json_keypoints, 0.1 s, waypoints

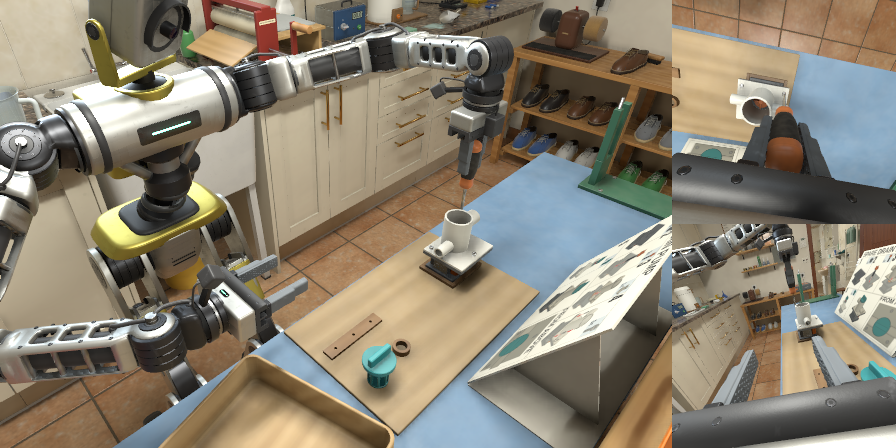R 423 -3 989, 0 100 -6, 100 0 1, 65. L 465 427 1032, 0 0 -100, 4 100 0, 29. Base. Camera 881 -318 1494, -59 55 -60, 69 73 -1
{"right": {"points": [422.4, -123.1, 996.3, 379.9, -3.3, 988.6, 465.3, -3.4, 989.0]}, "left": {"points": [465.8, 426.5, 1152.5, 466.2, 451.1, 1032.5, 464.3, 402.3, 1032.5]}, "base": [0.0, 0.0, 0.000]}

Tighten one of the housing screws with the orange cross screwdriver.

{"right": {"points": [422.4, -122.6, 997.0, 380.0, -2.8, 988.7, 465.4, -2.9, 989.4]}, "left": {"points": [465.6, 426.5, 1152.9, 460.3, 445.3, 1032.9, 469.9, 407.6, 1032.9]}, "base": [0.0, 0.0, -0.001]}
